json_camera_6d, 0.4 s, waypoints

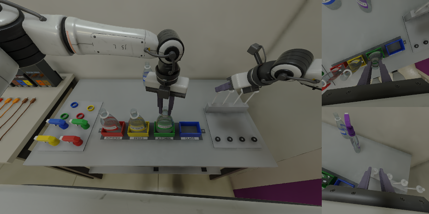R 283 -86 548, -15 7 99, 97 -20 16, 30. L 18 16 484, -1 62 79, 97 20 -15, 25. Base. Head 3 52. Camera 1323, 0 -62 -79
{"right": {"position": [0.283, -0.086, 0.548], "rotation": [-0.207, -0.978, 0.033, 0.966, -0.199, 0.163], "gripper": 0.030}, "left": {"position": [0.018, 0.016, 0.484], "rotation": [0.255, -0.760, 0.598, 0.967, 0.203, -0.153], "gripper": 0.025}, "base": [0.000, 0.000, 0.000], "head": [0.059, 0.907]}

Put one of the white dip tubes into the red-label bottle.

{"right": {"position": [0.284, -0.086, 0.549], "rotation": [-0.207, -0.978, 0.031, 0.966, -0.200, 0.162], "gripper": 0.007}, "left": {"position": [0.018, 0.023, 0.493], "rotation": [0.255, -0.761, 0.597, 0.967, 0.204, -0.154], "gripper": 0.055}, "base": [0.000, 0.000, 0.000], "head": [0.057, 0.907]}
